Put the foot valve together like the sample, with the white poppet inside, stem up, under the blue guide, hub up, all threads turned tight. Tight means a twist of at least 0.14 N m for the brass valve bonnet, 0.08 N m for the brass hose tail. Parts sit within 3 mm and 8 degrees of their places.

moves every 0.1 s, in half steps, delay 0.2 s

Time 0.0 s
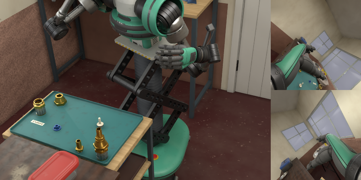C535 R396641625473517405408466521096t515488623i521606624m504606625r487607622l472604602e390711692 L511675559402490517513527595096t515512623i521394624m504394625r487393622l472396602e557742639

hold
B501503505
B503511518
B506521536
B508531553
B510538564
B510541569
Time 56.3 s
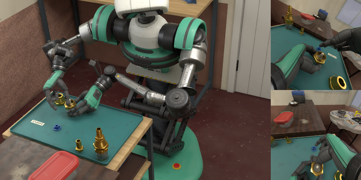C535 R409734559530581449414500449027t515518624i515576626m506544574r490540566l479539560e389735668 L419748575414550494493499600033t515476624i524429625m506428625r490457556l478458551e528734557

R498532494497512500500
R502518499
hold
hold
hold
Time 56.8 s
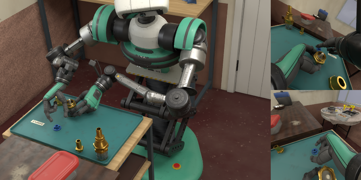C535 R407742556524578442407500463028t515517624i515577626m506544574r490540566l479539560e392739667 L419748575414550494493499600033t515476624i524429625m506428625r490457556l478458551e528734557

hold
R495506496t500506500i500494500e497496502
R488514491e500498503
R486526488t500506500i500494500e502502503
R489534488t500504499i500495499m500500499r500500499l500500499e505508506
R492532493t500501500i500498500m499500500r499500500l501500500e505508506
R496524498t500501500i500497500m500500501e502506506
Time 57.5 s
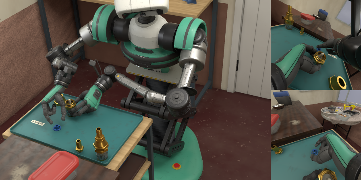C535 R405746554524578442407500462018t515524624i515570626m506544574r490540566l479539560e392739668 L419748575414550494493499600033t515476624i524429625m506428625r490457556l478458551e528734557

R500512500t500503500i500496500m500500501r500500501
Rt500504500i500494500
Rt500504500i500495500
Rt500504500i500495500
Rt500504500i501494500
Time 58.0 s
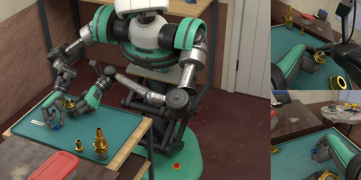C535 R404750553523578442407500462011t515528624i515564626m506543574r490540566l479539560e392740668 L419748575414550494493499600033t515477624i524429625m506428625r490457556l478458551e528734557

R500500500t500504500i501494500
Rt500501500i500498499
Rt500504499i500495498m500500498r500500498l500500499
Rm500500497r500500497l500500498
Rt500506499i501493499m500500497r500500497l500500497
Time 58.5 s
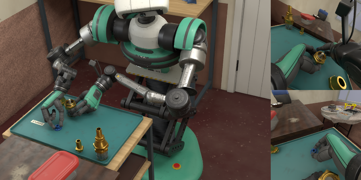C535 R404750553523578442407500462007t515530625i516560626m506543575r490540566l479539560e392740668 L419748575414550494493499600033t515476624i524429625m506428625r490457556l478458551e528734557

Rm500500497r500500497
hold
Ri501494498m500500497r500501498l500501498
hold
R500498500
R500484500
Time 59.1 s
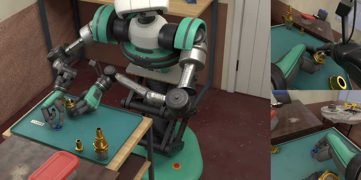C535 R404750553523578442407500463006t515530625i516560626m506544569r490541561l479540555e392740668 L419748575414550494493499600033t515476624i524429625m506428625r490457556l478458551e528734557

R500464500500496500500
R500434503498490501500 Lt501482496i499510498
R498416511500484500500
R502420533500474500500
R506438558500464500500
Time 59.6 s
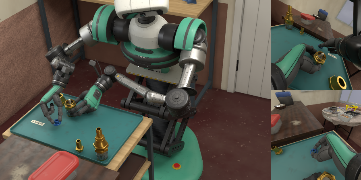C535 R404739554527578443410500457006t515530625i516560626m506544568r490541561l479540555e390736667 L419748575414550494493499600033t515477624i524429625m506429625r490457556l478458551e528734557

R509460581500456500500e476424611
R510474590499454498500e484398632
R511484577499460498500e495394616 Lt500483496i499508498m500507498
R512490556502470499500e505426579
R509494541502476499500e514486545
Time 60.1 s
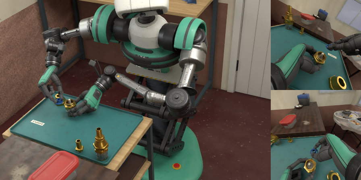C535 R408728574545578457432499427006t515530625i516560626m506544568r490541561l479540555e386717692 L419748576414550494493499600033t515477624i523429625m506429625r490457556l478458551e528734557

R506500531500480500500e516528525
R502508523500486500500
R501504512 L500500500
hold
hold
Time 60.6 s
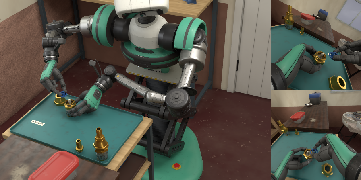C535 R409729580550578463441500419006t515530625i516560626m506544568r490541561l479540555e389719699 L419748575414550494493499600033t515477624i523429625m506429625r490457556l478458551e528734557

hold
hold
R508500494
R519500488
R530500483
R534500479e485470476
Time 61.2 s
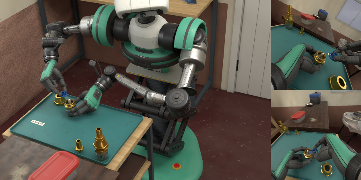C535 R411729579550578463441500419006t515530625i516560626m506544568r490541561l479540555e388716698 L419748575414550494493499600033t515477624i523429625m506429625r490457556l478458551e528734557

R527502482e490500477
R519506488499498498500
hold
R502502499
hold
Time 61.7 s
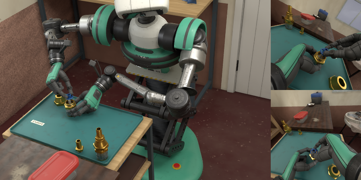C535 R417730575551578463442500419006t515530625i516560626m506544568r490541561l479540555e386714694 L419748575414550494493499600033t516477624i523429625m506429625r490457556l478458551e528734557

hold
hold
R500504500
R500510500
R499514498
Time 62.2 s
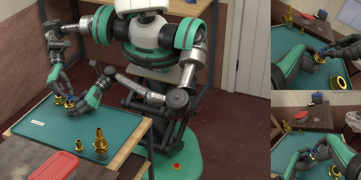C535 R417730575551578463442500419006t515530625i516560626m506544568r490541561l479540555e386714694 L419748575414550494493499600033t516477624i523429625m506429625r490457556l478458551e528734557

R497514500
R497514500 Lt499483495i500508498
R499512498
R499512498
R500510500 Lt499481495i499509498
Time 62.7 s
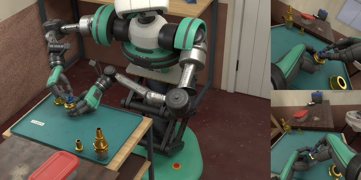C535 R416734575551578463442500419006t515530625i516560626m506544568r490541561l479540555e386715694 L419748575414550494493499600033t515477624i524429625m506429625r490457556l478458551e528734557

Rt500503499i500497499m500500501r500500501l500500501 Lt499480495m500508498
R500500500500498500500t500499499i500503499m500500502r500500502l500500502 Lt499479495i499510498
Rt500496499i500507499m500501504
Ri499507500r500500502l500500502
R500498500t500496500i499507500m500500502r500500502 Lt499480495
